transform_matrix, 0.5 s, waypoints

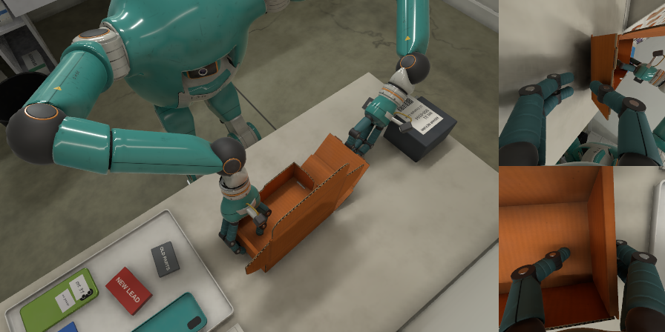R 574 -152 22, 36 -6 -93, 9 -99 10, 41, tips 0 -26 144, 12 32 147, -12 33 146. L 540 162 55, 17 -81 -57, -3 -58 81, 23, tips 0 20 145, 12 -19 147, -12 -20 146. Base. Camera 820 -270 794, -45 24 -86, 55 84 -5
right matrix: 0.929 0.089 0.358 0.574 0.119 -0.991 -0.063 -0.152 0.349 0.101 -0.931 0.022; gripper: 0.041; thumb: 0.000 -0.026 0.144; index: 0.012 0.032 0.147; middle: -0.012 0.033 0.146
left matrix: 0.984 -0.026 0.175 0.540 0.128 -0.579 -0.805 0.162 0.122 0.815 -0.567 0.055; gripper: 0.023; thumb: 0.000 0.020 0.145; index: 0.012 -0.019 0.147; middle: -0.012 -0.020 0.146
base: 0.000 0.000 0.000

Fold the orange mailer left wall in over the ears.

right matrix: 0.932 0.089 0.352 0.574 0.122 -0.990 -0.074 -0.153 0.341 0.112 -0.933 0.014; gripper: 0.044; thumb: 0.000 -0.031 0.145; index: 0.012 0.031 0.146; middle: -0.012 0.030 0.147
left matrix: 0.953 -0.187 0.240 0.550 0.132 -0.457 -0.880 0.090 0.274 0.870 -0.411 0.071; gripper: 0.024; index: 0.012 -0.019 0.146
